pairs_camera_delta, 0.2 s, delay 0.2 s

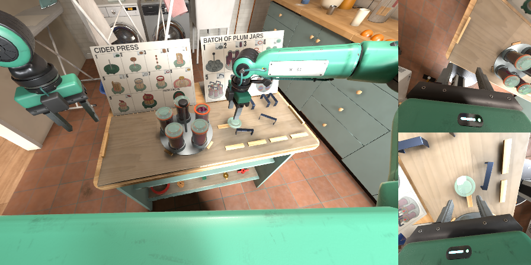R 146 -90 627, 0 60 80, 20 78 -59, 56. L -328 -30 411, 0 60 80, 85 -41 32, 57. Camera 540, 0 -60 -80

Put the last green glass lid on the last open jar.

R: position x=+16 y=+13 z=+20 rotation rx=+0.1 ry=+0.0 rz=+0.0 grip=+2 | L: position x=+0 y=+0 z=+0 rotation rx=+0.1 ry=+0.0 rz=+0.0
